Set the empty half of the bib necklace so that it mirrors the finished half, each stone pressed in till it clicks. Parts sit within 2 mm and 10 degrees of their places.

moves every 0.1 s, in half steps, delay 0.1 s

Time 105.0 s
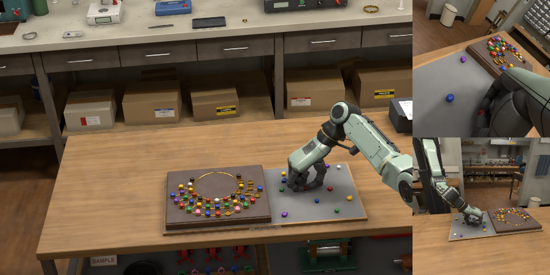C534 R556804620500600500402500479001t522541628i525571630m507553590r486548580e618751552

R501502498t500503498i500496498m501500497r500501497
R498492499500502500500t501506496i501493496m501500496r500500496
R491480498500506500500t501507497
R473472495500514500500t501508497i501493497m500500496r500500497
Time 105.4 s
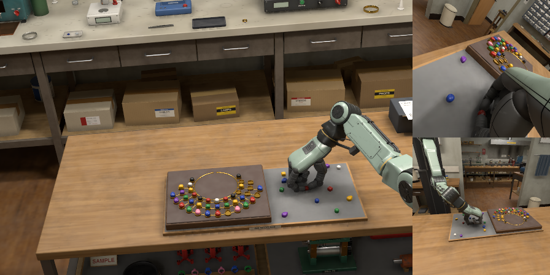C534 R556803620500600500402500480000t522542628i525569629m508553587r486549577e618751552

R452472492500526500500m500500496r500500497
R429472488500538500500m500500496r500500497
R415474486500546500500t501508497i501492497m500500496r500501497
R409474487500550500500m500500496r500501497
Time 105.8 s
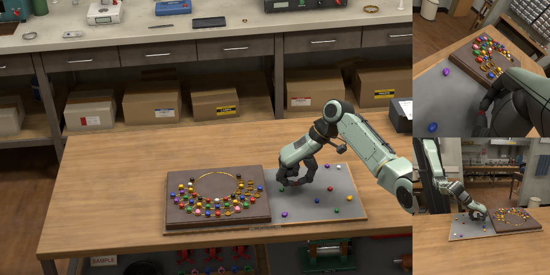C534 R546797618500600500400500499000t522543628i524569630m508553582r486548573e615752548

R407476487502552501500
R405480486502552501500i502492496m500500497r500501497
R408482486502552501500
R415486486502548501500m500501498r500501498
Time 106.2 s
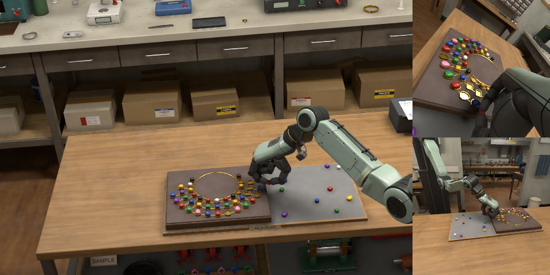C534 R526792615500600499407501537000t522543628i524569630m508553578r486550570e607753542

R427494488502540501500
R440506491503532500500m500501499r500501499
R455512494503526500500
R475518495502516501500
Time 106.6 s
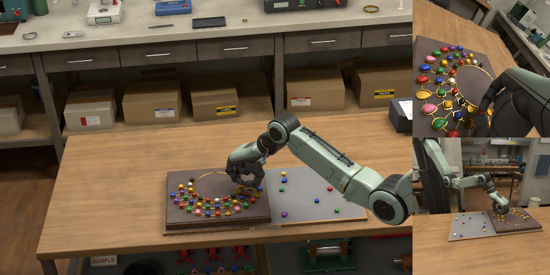C534 R510791613500600500423500564000t522543628i525569630m508554576r486551568e597750539

R490518499
R499512502
R500504500500500500500
hold
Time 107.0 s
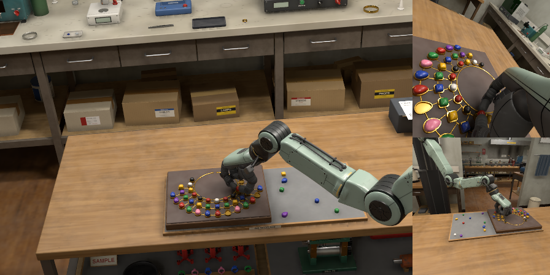C534 R506794612500600500428500569000t522543628i525569630m508554576r486551568e595749538

hold
R500500500
R502504501
R502506501t503508497
